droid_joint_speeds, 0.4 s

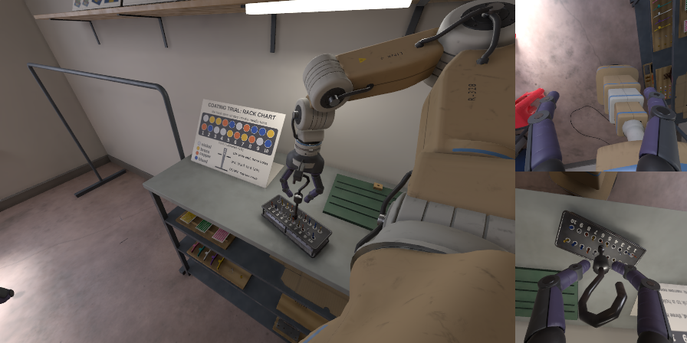R joints -13 124 18 128 -68 24 124, 281 -424 962, 0 0 -100, 94 33 0, 32, tips 0 -25 146, 0 24 147. L joints 134 16 -111 89 -83 40 -111, 400 178 1058, 0 0 -100, 0 -100 0, 126, tips 0 75 146, 0 -74 147. Torso joints 450. Base. Head -45 36. Camera 87 -64 1334, 57 -57 -59, -71 -71 0

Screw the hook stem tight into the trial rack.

[0.03, 0.07, -0.07, 0.01, 0.09, 0.01, -1.96, 0.74, 0.000, 0.000, 0.000, 0.000, 0.000, 0.000, 0.00, 0.00, 0.00, 0.00, 0.00, 0.00, 0.00, 0.00, 0.000, 0.000, 0.000, 0.000, 0.000, 0.000, 0.000, 0.000, 0.000, 0.000, 0.00, 0.00]
